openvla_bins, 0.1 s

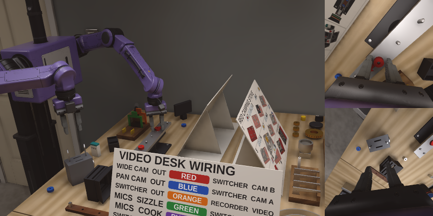R -332 76 1231, 8 93 37, 87 -24 43, 39. L -24 91 1558, 7 92 37, -98 13 -13, 36. Base. Camera 755, -8 -92 -37

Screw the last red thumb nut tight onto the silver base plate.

128 128 128 128 128 128 105 128 127 128 131 167 144 0 128 128 128
